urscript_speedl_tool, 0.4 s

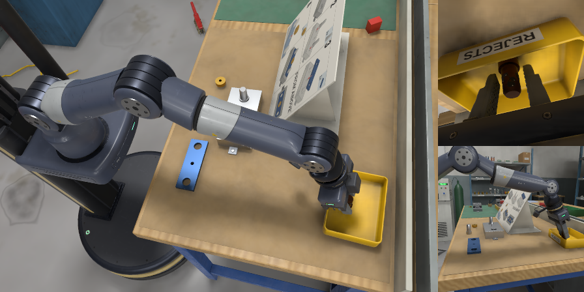R 183 781 277, 38 92 -13, 32 1 95, 34. Base. Camera 1678, -13 86 49, 99 15 0

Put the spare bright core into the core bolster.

speedl(in_tool([-0.010, -0.001, -0.032, 0.00, 0.00, 0.00]), a=5)
rq_move(167)
set_base([0.000, 0.000, 0.000])
